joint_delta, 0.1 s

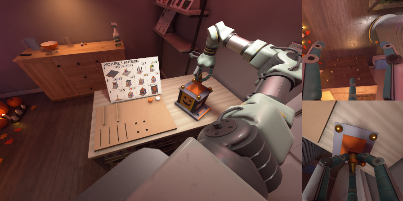R joints 38 95 -31 86 -128 121 -120, 323 -645 253, 0 0 -100, -31 -95 0, 23, tips 0 -19 147, 17 11 147, -17 9 147. L joints 54 94 -39 116 -127 129 -113, 308 502 277, 0 0 -100, 0 -100 0, 142, tips 0 82 147, 71 -41 147, -71 -41 147. Torso joints 400. Base. Head -40 46. Camera 85 -52 636, 53 -45 -72, -65 -76 0

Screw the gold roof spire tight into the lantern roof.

R500501498500502497498483t500510495i487491493m512494493 B500500500
